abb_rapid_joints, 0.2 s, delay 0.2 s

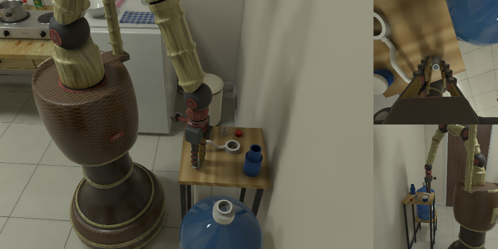R joints -17 23 35 100 0 22 -7, 503 145 38, 0 0 -100, 41 -91 0, 20. Torso joints 248. Base. Camera 1001 -329 853, -55 48 -69, 66 75 -1
MoveAbsJ [-17.0,23.4,34.7,100.3,-0.2,21.6,-7.1], vmax, fine, tool0;
g_MoveTo 19.6;
Set_torso [248.5];
Set_base [0.0,0.0,0.0];

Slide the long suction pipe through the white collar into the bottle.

MoveAbsJ [-17.1,22.9,34.5,100.6,-0.2,22.1,-7.0], vmax, fine, tool0;
g_MoveTo 11.6;
Set_base [0.2,0.1,0.0];
